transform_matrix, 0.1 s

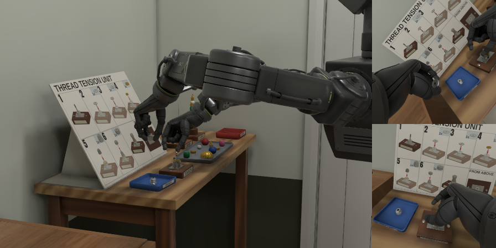R 548 152 80, -3 55 -83, 100 4 -1, 16, tips 13 19 104, 13 59 105, 6 36 62, -9 34 55, -19 34 49. L 507 297 139, 0 0 -100, -100 2 0, 13, tips 12 -28 104, 20 -54 105, 4 -53 104, -8 -36 47, -18 -35 43. Base. Camera -281 1354 409, 54 -83 -18, -84 -54 0
right matrix: -0.026 0.999 -0.027 0.548 0.832 0.037 0.554 0.152 0.555 -0.008 -0.832 0.080; gripper: 0.016; thumb: 0.013 0.019 0.104; index: 0.013 0.059 0.105; middle: 0.006 0.036 0.062; ring: -0.009 0.034 0.055; little: -0.019 0.034 0.049
left matrix: -0.018 -1.000 -0.001 0.507 -1.000 0.018 0.000 0.297 0.000 0.001 -1.000 0.139; gripper: 0.013; thumb: 0.012 -0.028 0.104; index: 0.020 -0.054 0.105; middle: 0.004 -0.053 0.104; ring: -0.008 -0.036 0.047; little: -0.018 -0.035 0.043
base: 0.000 0.000 0.000

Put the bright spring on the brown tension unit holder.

right matrix: -0.145 0.985 -0.091 0.542 0.823 0.171 0.542 0.205 0.549 0.003 -0.835 0.060; gripper: 0.017; middle: 0.006 0.037 0.061; little: -0.018 0.034 0.048
left matrix: -0.018 -1.000 -0.001 0.508 -1.000 0.018 -0.001 0.297 0.001 0.001 -1.000 0.139; gripper: 0.000; thumb: 0.015 -0.043 0.099; index: 0.018 -0.045 0.102; middle: 0.005 -0.047 0.102; ring: -0.009 -0.035 0.047
